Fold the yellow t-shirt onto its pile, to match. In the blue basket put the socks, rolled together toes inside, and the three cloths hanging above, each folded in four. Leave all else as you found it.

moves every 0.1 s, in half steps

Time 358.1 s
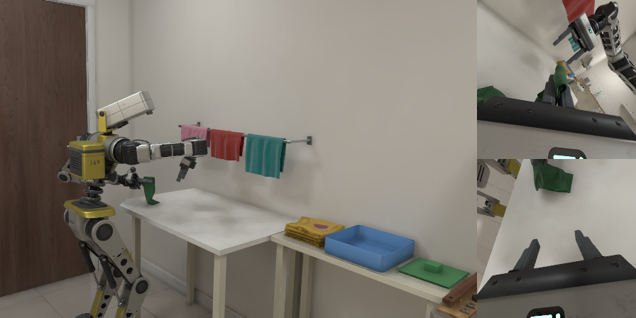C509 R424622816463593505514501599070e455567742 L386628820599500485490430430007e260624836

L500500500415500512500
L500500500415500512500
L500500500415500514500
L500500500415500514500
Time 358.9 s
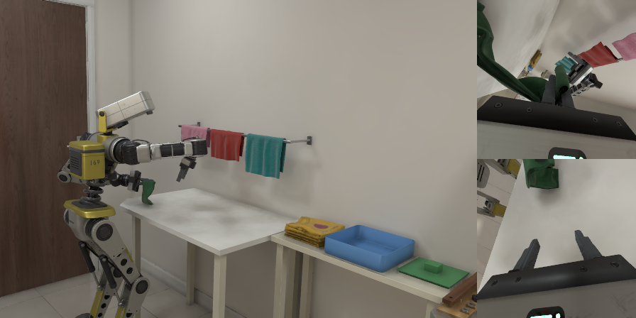C509 R424622816463593505514501599070e455566742 L386628820599500485507412548007e260624836

L500500500415500512500e500500498
L500500500415500512500
L500502502415500514500
L500500500413500514500
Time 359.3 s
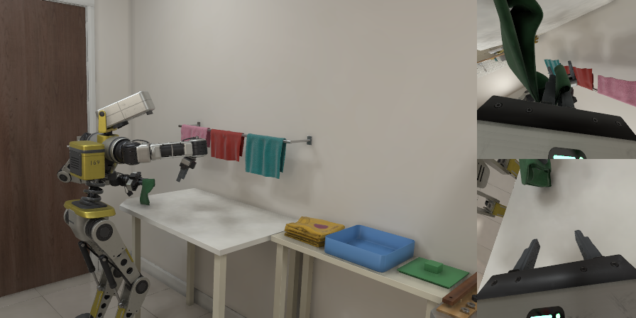C509 R424622816463593505514501599070e455567742 L386628820599500486513459590007e260624837

L500500500415500514500
L500500500415500512500
L500500500415500512500
L500500500413500514500
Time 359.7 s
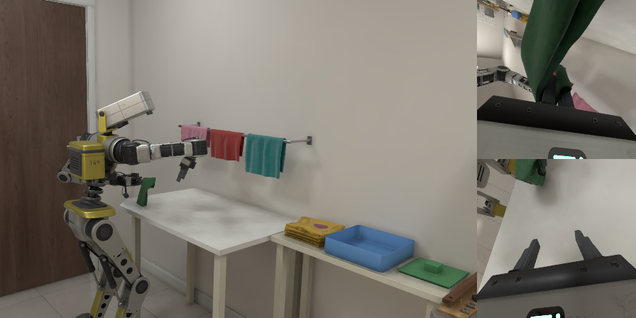C509 R424622816463593505514501599070e455567742 L386628820599500486514522597007e260624836

L500500500415500514500
L500500500415500514500
L500500500413500512500
L500500500413500512500
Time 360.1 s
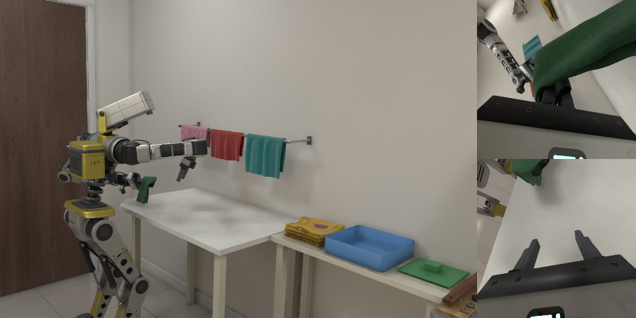C509 R424622816463593505514501599070e455567742 L386628820599500486510576564007e260624837

L500500500415500514500
L500500500415500514500
L500500500415500514500
L500500500417500512500
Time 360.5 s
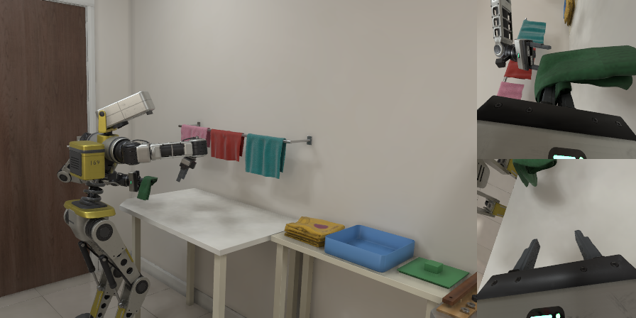C509 R424622816463593505514501599070e455567742 L386628820599500485501600506007e260624837

L500500500429500511500
L500500500445500508500
L500498500470500504500
L500500500488500501500
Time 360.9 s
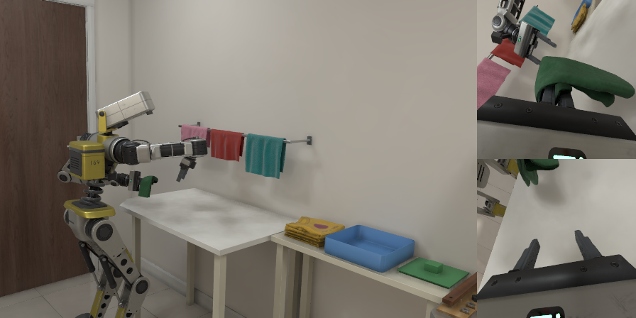C509 R424622816463593505514501599070e455567742 L386628820599500485496596473007e260624836

hold
hold
hold
hold
